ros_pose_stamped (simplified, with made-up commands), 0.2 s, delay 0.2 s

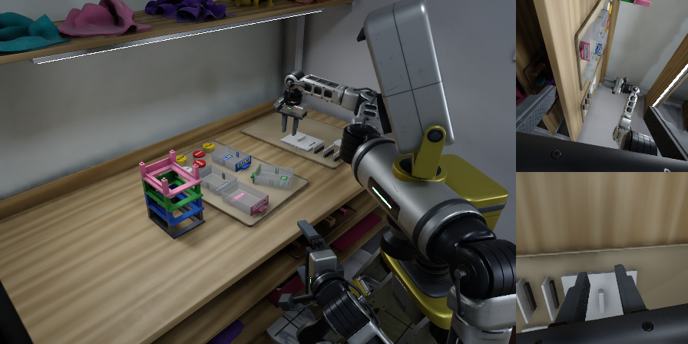R 65 -712 91, 2 -8 -100, 71 -70 7, 32. L 266 -27 146, 0 -99 -17, 0 -17 99, 110. Base. Camera 524 554 738, -22 -82 -53, -97 25 1
right_pose: {position: {x: 0.0654, y: -0.7125, z: 0.0909}, orientation: {x: 0.922, y: 0.385, z: -0.009, w: 0.041}}
right_gripper: {position: 0.0321}
left_pose: {position: {x: 0.2656, y: -0.0273, z: 0.1462}, orientation: {x: 0.765, y: -0.001, z: 0.000, w: 0.644}}
left_gripper: {position: 0.1100}
base: {forward: 0.0000, left: 0.0000, turn_left: 0.000}

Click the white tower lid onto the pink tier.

right_pose: {position: {x: -0.0060, y: -0.7609, z: 0.0864}, orientation: {x: 0.953, y: 0.302, z: -0.002, w: 0.003}}
left_pose: {position: {x: 0.2657, y: -0.0273, z: 0.1459}, orientation: {x: 0.765, y: -0.001, z: 0.000, w: 0.644}}
